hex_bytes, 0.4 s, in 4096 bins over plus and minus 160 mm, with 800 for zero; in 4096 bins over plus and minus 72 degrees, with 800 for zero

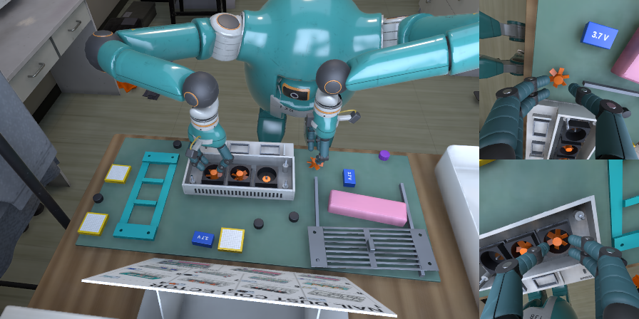R -93 653 543, -1 100 0, -94 -1 35, 29, tips 0 -24 146, 12 22 147, -12 22 147. L 179 661 584, 0 100 0, 4 0 -100, 28, tips 0 23 145, 12 -22 147, -12 -22 147. Base. Camera 1519, -3 76 65, 100 3 0

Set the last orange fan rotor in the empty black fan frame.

92E9AD7248037F0A143EB80068E7F78009677F88009617F88068079367F680C80EE7A8007C6800800837800800837800800800800
